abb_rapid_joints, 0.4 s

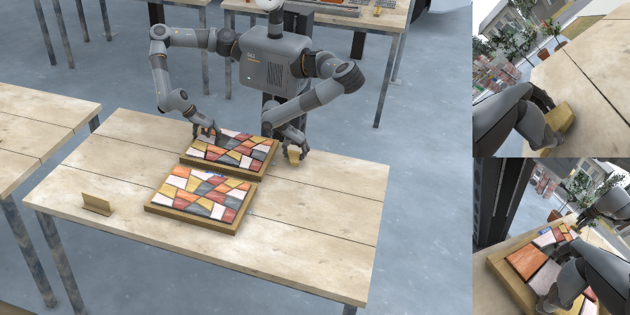R joints 74 81 -96 111 -49 53 87, 395 -139 15, 1 1 -100, -40 92 0, 80, tips 17 0 123, 28 96 125, 6 96 125, -14 42 57. L joints 101 68 -120 129 -90 90 5, 311 242 8, 0 1 -100, 35 -94 -1, 45, tips 16 -14 124, 26 -75 125, 6 -76 124, -13 -42 58. Torso joints 607. Base. Camera 1711 788 1190, -67 -40 -63, -51 86 0
T_ROB_R: MoveAbsJ [73.7,80.5,-96.3,111.2,-48.5,53.4,87.3], vmax, fine, tool0;
T_ROB_R: g_MoveTo 79.7;
T_ROB_R: Set_thumb [16.6,-0.3,123.5];
T_ROB_R: Set_index [28.1,95.9,125.0];
T_ROB_R: Set_middle [5.6,96.0,124.7];
T_ROB_R: Set_ring [-13.5,42.4,56.8];
T_ROB_L: MoveAbsJ [101.2,68.0,-119.8,128.7,-89.9,89.8,4.9], vmax, fine, tool0;
T_ROB_L: g_MoveTo 45.1;
T_ROB_L: Set_thumb [16.1,-13.9,123.8];
T_ROB_L: Set_index [26.1,-75.0,124.8];
T_ROB_L: Set_middle [5.6,-75.9,124.3];
T_ROB_L: Set_ring [-13.4,-41.6,57.5];
Set_torso [607.0];
Set_base [0.0,0.0,0.0];

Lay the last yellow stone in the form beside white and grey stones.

T_ROB_R: MoveAbsJ [75.3,82.6,-95.2,112.6,-47.8,55.5,88.4], vmax, fine, tool0;
T_ROB_R: g_MoveTo 88.2;
T_ROB_R: Set_thumb [16.6,-7.3,123.5];
T_ROB_R: Set_index [28.1,100.8,125.0];
T_ROB_R: Set_middle [5.6,101.9,124.7];
T_ROB_R: Set_ring [-13.5,41.7,58.8];
T_ROB_L: MoveAbsJ [105.9,59.7,-112.8,126.2,-80.3,93.9,6.0], vmax, fine, tool0;
T_ROB_L: g_MoveTo 30.6;
T_ROB_L: Set_thumb [17.8,-30.5,121.7];
T_ROB_L: Set_index [25.2,-66.1,123.5];
T_ROB_L: Set_middle [5.6,-67.6,122.3];
T_ROB_L: Set_ring [-13.4,-42.2,56.2];
Set_torso [607.8];
